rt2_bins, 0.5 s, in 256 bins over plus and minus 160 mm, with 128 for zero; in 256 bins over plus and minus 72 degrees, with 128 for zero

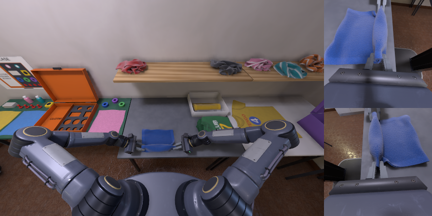R 354 -90 22, -1 75 -66, 100 1 0, 10. L 352 135 23, 1 -75 -66, -100 -1 0, 22. Base. Head 0 48. Camera 51 0 774, 67 0 -74, 0 -100 0

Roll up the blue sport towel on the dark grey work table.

0 128 128 128 128 128 128 243 128 128 128 128 128 128 237 128 128 128 128 128
